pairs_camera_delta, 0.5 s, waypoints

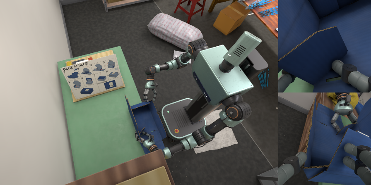R 90 59 1271, 1 100 6, -78 5 -63, 58, tips 0 -37 145, 12 39 147, -12 37 147. L 16 315 1240, -51 -49 71, 82 -2 57, 46, tips 0 20 141, 12 -48 146, -12 -37 146. Base. Camera 2038, 2 -43 -90

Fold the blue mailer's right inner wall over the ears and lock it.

R: position x=-21 y=+35 z=+16 rotation rx=+23.2 ry=-16.1 rz=-4.7 grip=-3 thumb thumb_x=+0 thumb_y=+0 thumb_z=+1 index index_x=+0 index_y=-3 index_z=+0 middle middle_x=+0 middle_y=-1 middle_z=+0 | L: position x=+3 y=+6 z=+12 rotation rx=-0.9 ry=+0.0 rz=+0.1 grip=+14 thumb thumb_x=+0 thumb_y=+18 thumb_z=+4 index index_x=+0 index_y=+5 index_z=+0 middle middle_x=+0 middle_y=+1 middle_z=+0 | base forward=+0 left=+0 turn_left=+0.0
